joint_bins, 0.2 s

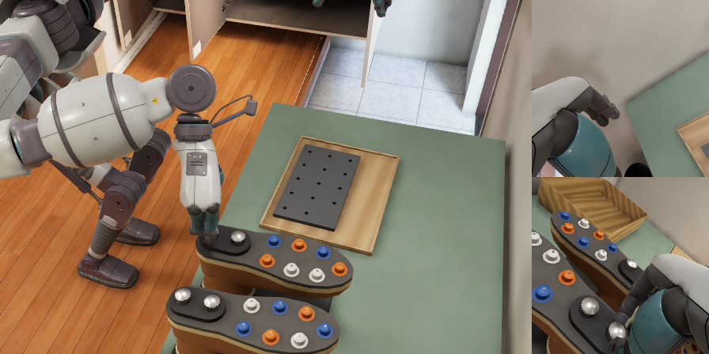R joints 140 85 -89 113 59 -109 94, 622 -616 195, 1 0 -100, 25 -97 0, 8, tips 19 37 153, 25 74 154, 9 56 79. L joints 142 27 -76 100 72 -97 70, 760 -25 347, 0 0 -100, -100 0 0, 119, tips 22 14 152, 30 -130 154, 6 -130 154. Torso joints 269. Base. Camera 921 -1332 1052, -19 70 -69, 97 26 0

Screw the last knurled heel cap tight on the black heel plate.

139 122 115 123 132 116 152 0 128 128 128 128 128 128 128 128 128 127 128 129 128 127 127 128 255 128 128 128 128 128 128 128 128 128 129 128 128 128
